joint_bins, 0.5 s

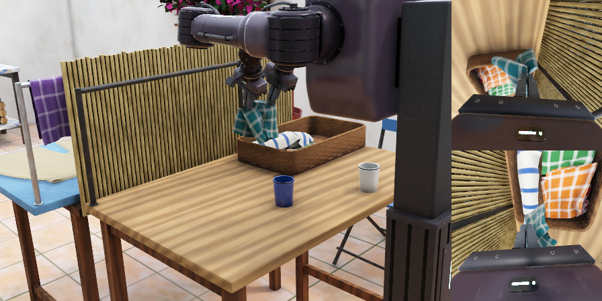R joints 106 53 -113 104 -61 -14 48, 577 -252 224, 44 0 -90, -90 0 -44, 3. L joints 93 1 -97 75 -59 -15 68, 579 -145 231, 43 -29 -86, 89 0 45, 3. Torso joints 793. Camera -588 998 583, 72 -63 -29, -67 -74 -5

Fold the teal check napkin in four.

122 156 119 122 168 111 87 0 121 92 117 87 152 112 114 11 130
